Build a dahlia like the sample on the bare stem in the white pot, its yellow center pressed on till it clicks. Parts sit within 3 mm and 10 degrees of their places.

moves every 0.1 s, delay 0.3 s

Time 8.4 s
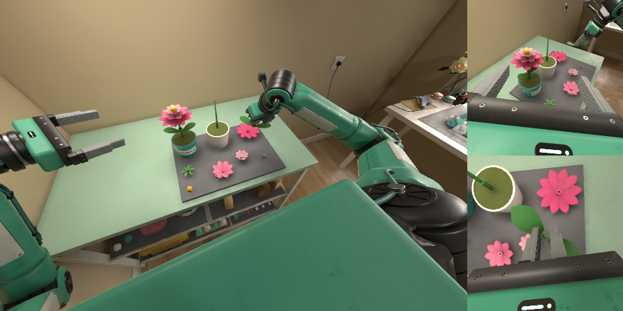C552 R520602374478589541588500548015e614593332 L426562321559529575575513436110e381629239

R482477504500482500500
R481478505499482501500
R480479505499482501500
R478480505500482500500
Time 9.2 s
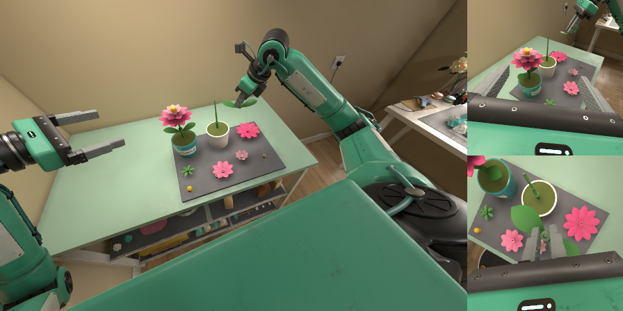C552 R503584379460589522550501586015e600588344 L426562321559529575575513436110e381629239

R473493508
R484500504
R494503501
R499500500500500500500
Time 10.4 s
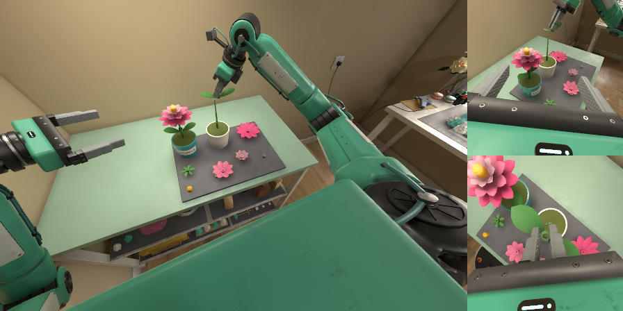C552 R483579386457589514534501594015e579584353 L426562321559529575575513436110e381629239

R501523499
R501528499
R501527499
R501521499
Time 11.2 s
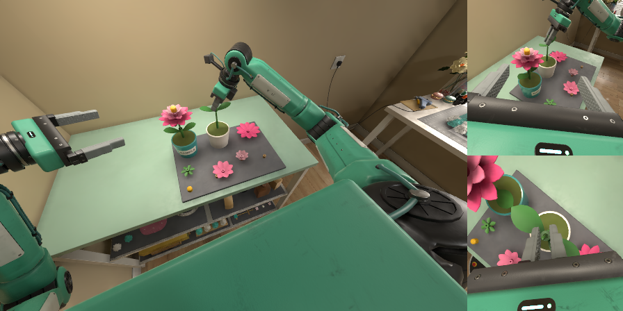C552 R480596388457589515534501594015e580591350 L427562320559529575575513436110e381629239

R500500499
R500501499
R500503499
R500503499
R500503499
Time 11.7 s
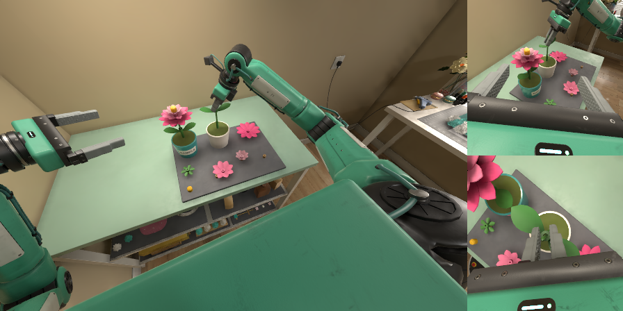C552 R480597388457589515534501594015e580592350 L427562321559529575575513436110e381629239

R501503499
hold
hold
hold
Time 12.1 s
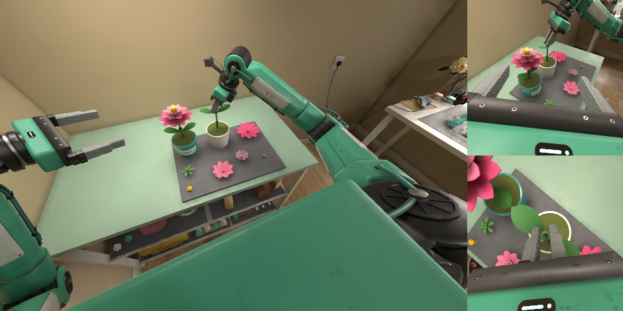C552 R480598388456589515534501594015e580593349 L427562321559529575575513436110e381629239

R500500499
R500498499500500500500
R501497499
hold
R501499498
R500501498
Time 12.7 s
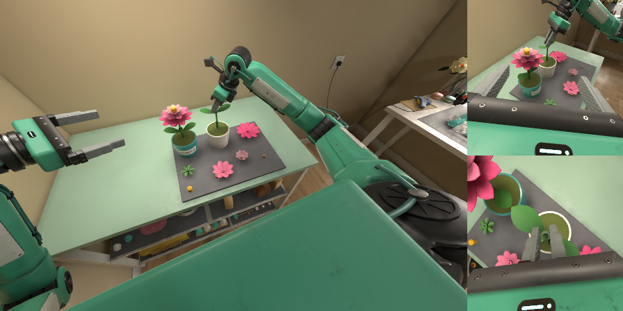C552 R480598388456589515534501594015e580593349 L426562321559529575575513436110e381629239

R500502499
R500502499
R501502499
hold
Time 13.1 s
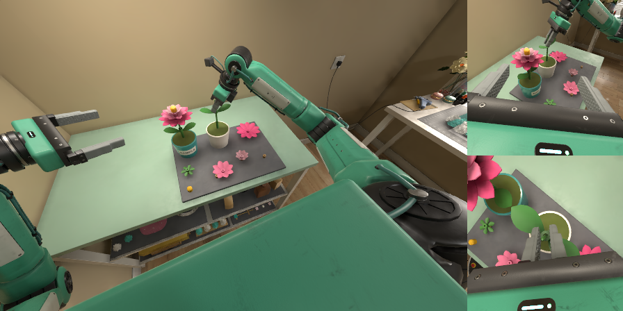C552 R480598388456589515534501594015e581593349 L427562321559529575575513436110e381629239

hold
R500500499
R500498499
R500497499
hold
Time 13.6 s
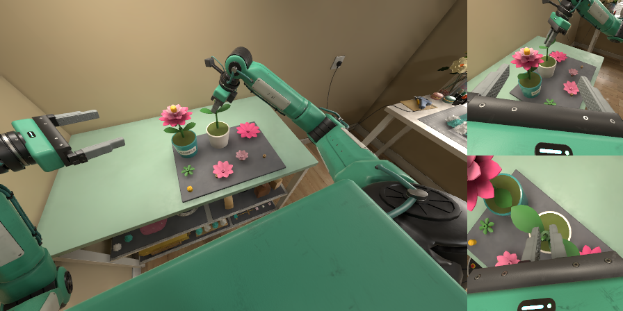C552 R480598388456588515534501594015e581593349 L426562321559529575575513436110e381629239

hold
R501500499
R501502499
R501503499
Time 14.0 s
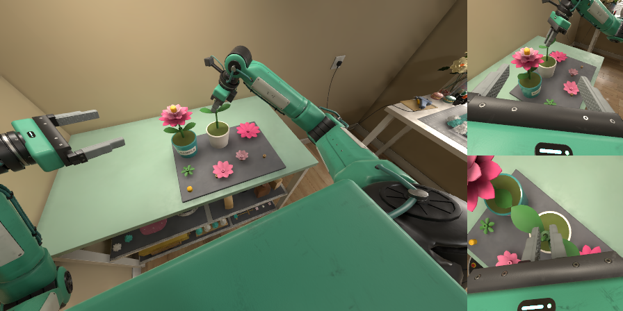C552 R480597387456589515534501594015e580592349 L427562321559529575575513436110e381629239

R500502499
hold
hold
hold
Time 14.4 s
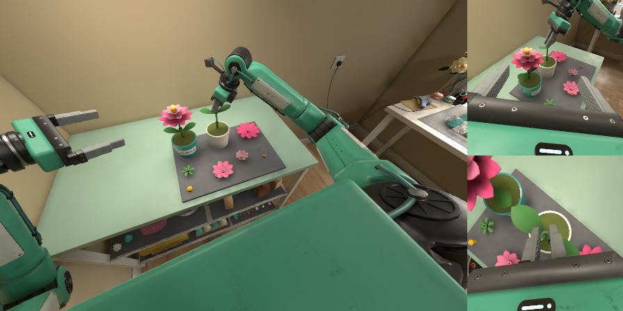C552 R480598388456589515534501594015e581593349 L427562321559529575575513436110e381629239

R501507499
R500516499e501512495
R500522499
R500523499
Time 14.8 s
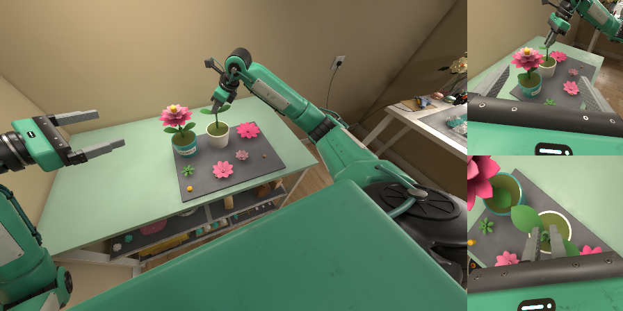C552 R480599388456589515534501594015e581593349 L427562321559529575575513436110e381629239

R500518499
R500512499
R501505499
hold
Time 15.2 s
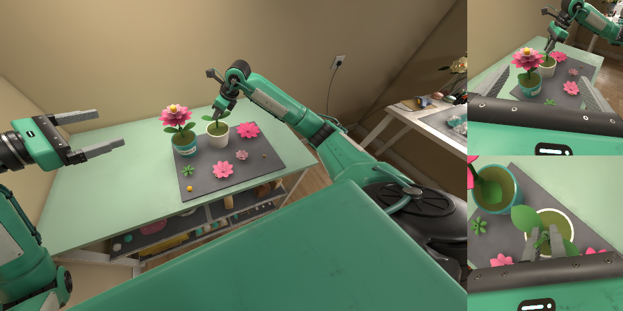C552 R480608388456589515534501594015e582597347 L427562321559529575575513436110e381629239

hold
R500500499500500500500
R500500499500500500510
R500500499500500500506
hold
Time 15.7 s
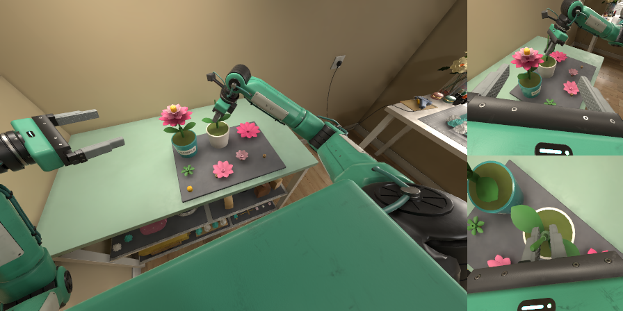C552 R480610388456588515534501594015e583599346 L426562321559529575575513436110e381629239

hold
hold
hold
R501491499
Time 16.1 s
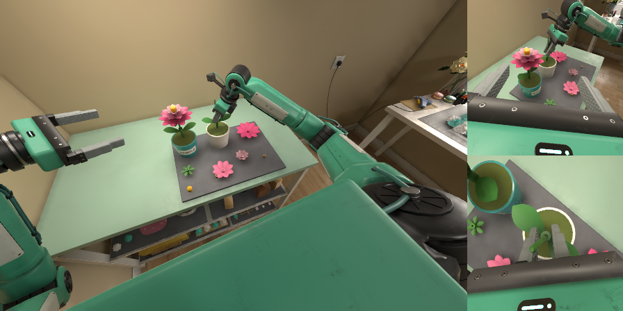C552 R480610388456588515534501594021e583599346 L426562321559529575575513436110e381629239

R502484499
R507482497
R513485493
R517489489
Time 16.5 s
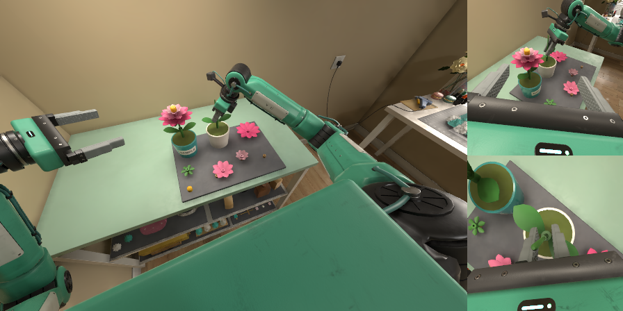C552 R480608388456588515534501594021e583598346 L427562321559529575575513436110e381629239

R516493485500501500500
R506496474500503500500
R494499464500506501513
R483506458500508501500
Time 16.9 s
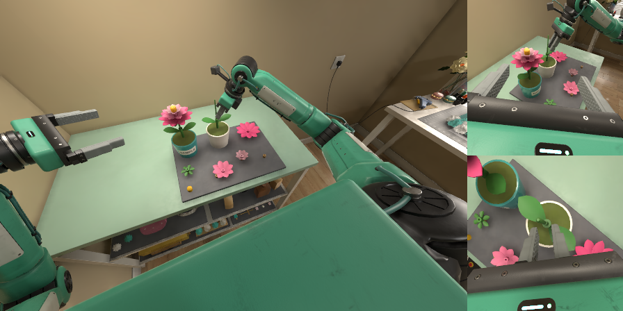C552 R486603384456588515534501594021e586596346 L427562320559529575575513436110e381629239

R476512458501509500500
R470517461501509500500
R467521465501510501500e466522497
R465523467500510501500e462524495
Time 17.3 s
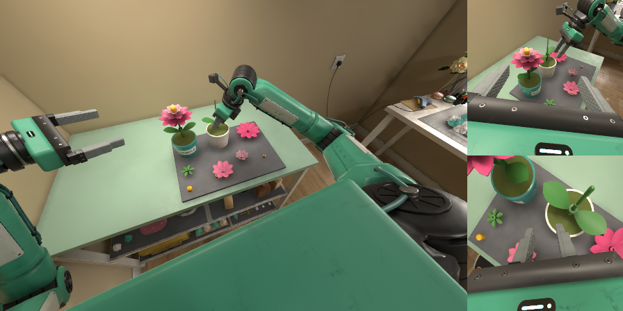C552 R482604370457588520543501590034e588598344 L426562321559529575575513436110e381629239

R465523469500510501500
R464523470501510501500
R465524471501509500500
R468527474501507500500
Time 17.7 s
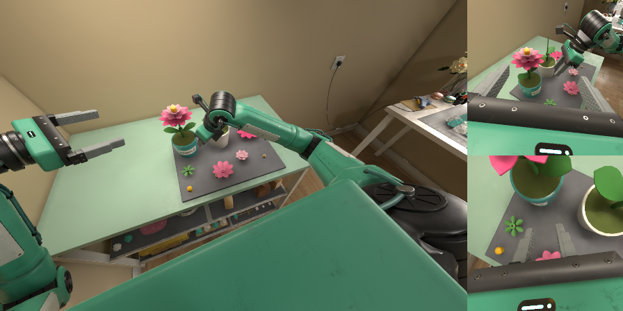C552 R468614355459587527556501583034e575607343 L426562321559529575575513436110e381629239

R475528478501505500500e478512492
R486526485500502501500e492502499
R495520493e501499501
R500511499
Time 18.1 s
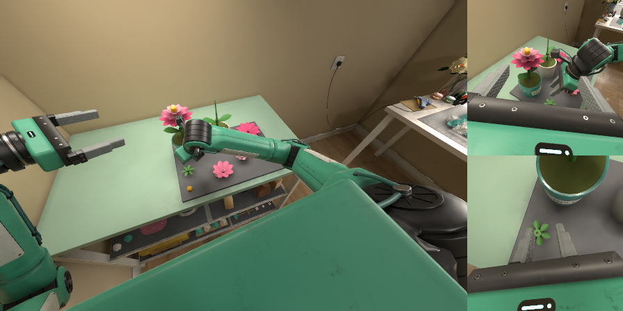C552 R454625344463587533566500576034e559615340 L427562321559529575575513436110e381629239

hold
R501499499
hold
R500500499500500500488
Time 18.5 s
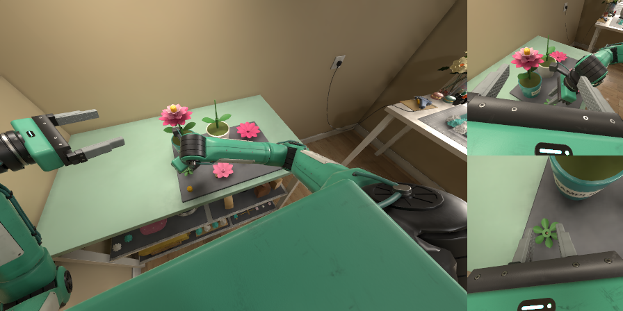C552 R451632342462587533566500575034e557616339 L426562321559529575575513436110e381629239

R499507500
R499513501
R499514501
R500511500501500500500
R501507499
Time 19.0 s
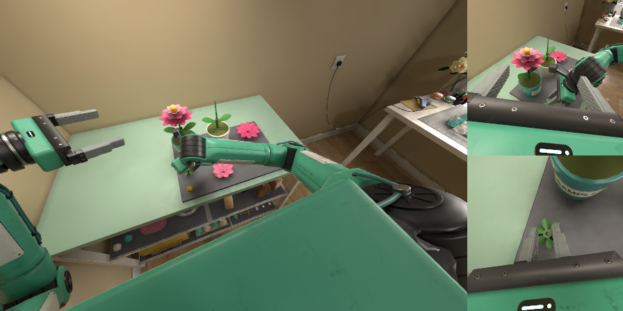C552 R450634342463587533566500575022e557616339 L427562321559529575575513436110e381629239

R501502499500500500500
hold
hold
R501500500500500500489
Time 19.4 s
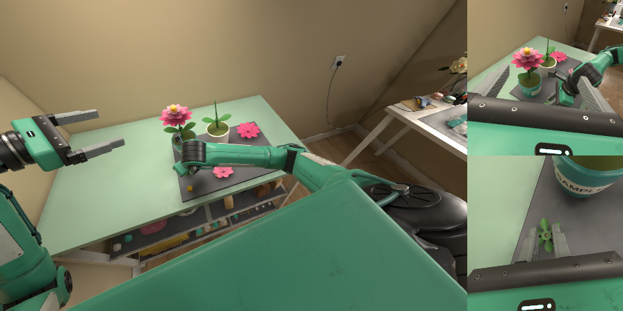C552 R450639342463587533566500575022e558618338 L427562321559529575575513436110e381629239

hold
hold
hold
R501499499500500500496
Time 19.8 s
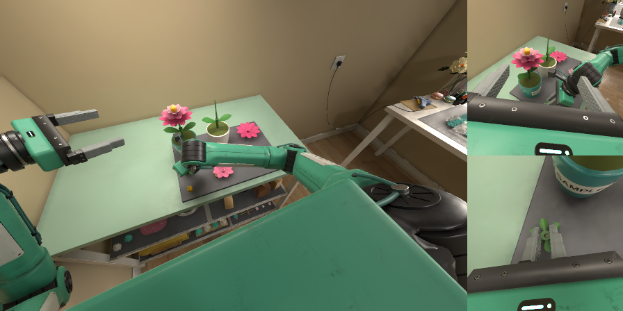C552 R450639342463587533566500575015e558618338 L427562321559529575575513436110e381629239

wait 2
R500493500
R501486500
R504474501
R510465502
R518459506
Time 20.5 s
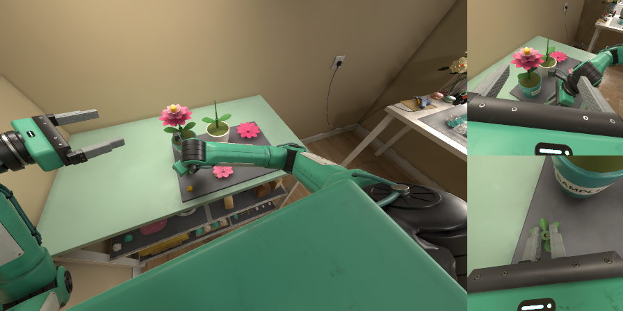C552 R450637342463587533566500575015e558618338 L426562321559529575575513436110e381629239

R525457510500501500500
R529456514
R529457516500501500500e522465519
R527458519500501499500e522462519
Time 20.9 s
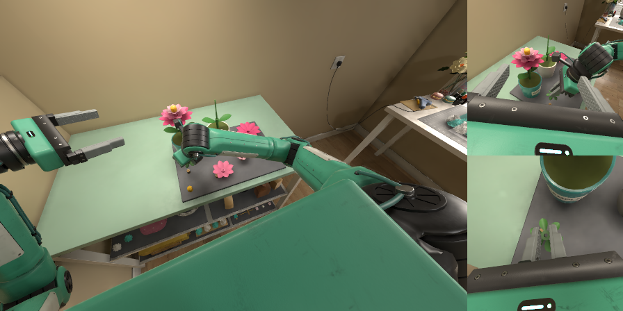C552 R455622344463587533566500575015e558613342 L427562321559529575575513436110e381629239

R524457522500501499500e518467515
R520457525500501500500
R517457528500501500500
R515459532500502500500e515463511
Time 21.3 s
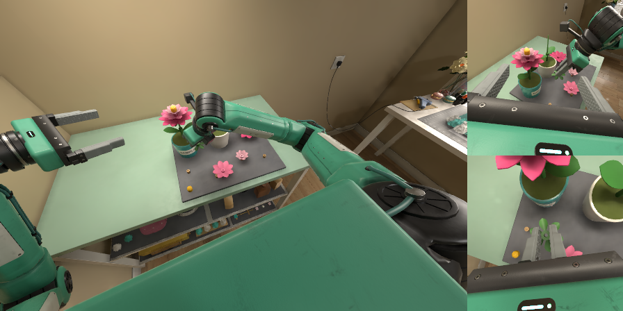C552 R467604351463587534567500574015e567600349 L426562321559529575575513436110e381629239

R514463535e515462510
R514467539
R513473542500501500500
R512481543
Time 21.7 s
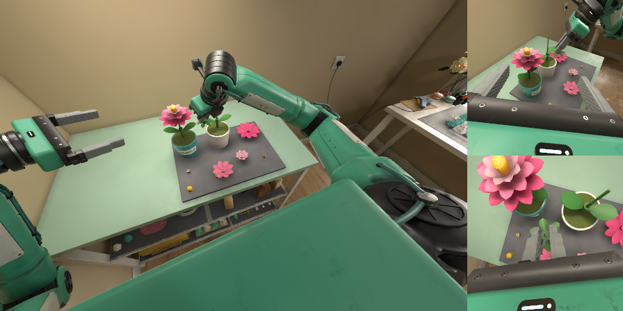C552 R474587364464587534569500572015e573587353 L427562321559529575575513436110e381629239

R511491539
R509500528
R506506516
R503506506
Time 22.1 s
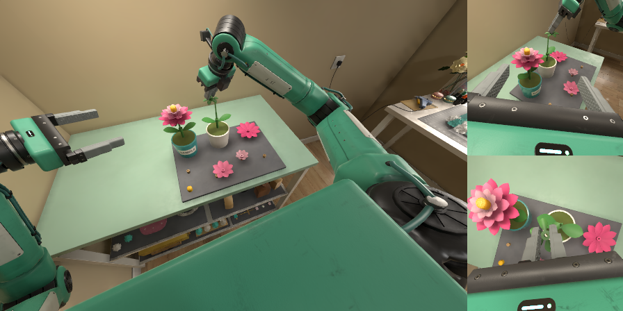C552 R479577382465587534570500572015e577577355 L427562321559529575575513436110e381628239

hold
hold
hold
R500503498
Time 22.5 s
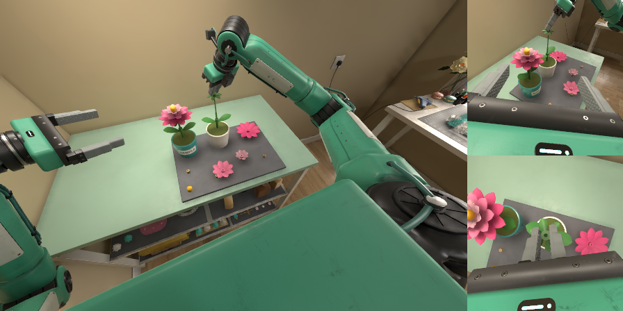C552 R481579389465587535570500572015e579578355 L427562320559529575575513436110e381628239

R499507497
R500510497
R500511498
R501516499
R501522499
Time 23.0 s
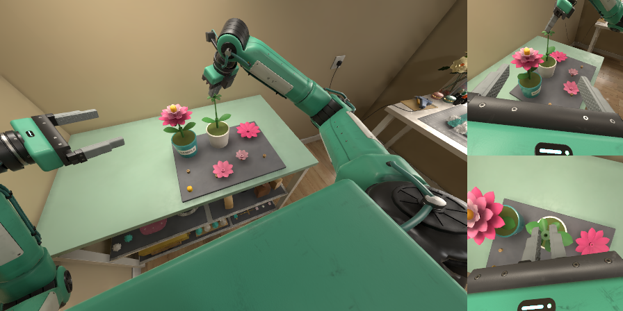C552 R481580388465587535570500572015e579578354 L427562321559529575575513436110e381628239

R500526499
R500525499
R500520498
R501513499
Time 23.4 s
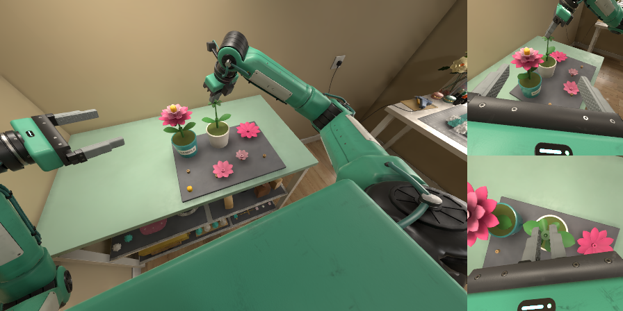C552 R481588388465587535570500572015e581582353 L427562321559529575575513436110e381628239

R501506499
hold
hold
R500500499500500500510
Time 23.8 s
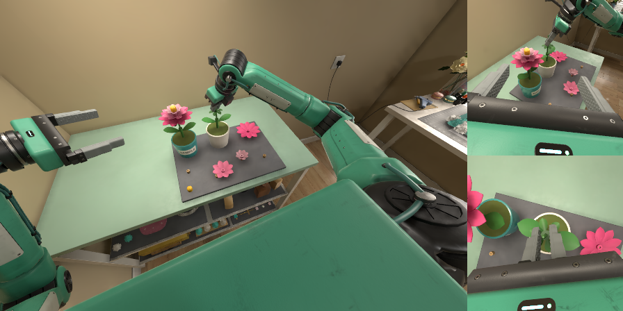C552 R481597388465587535570500572015e583586351 L427562321559529575575513436110e381628239

R500500499500500500508
hold
hold
hold
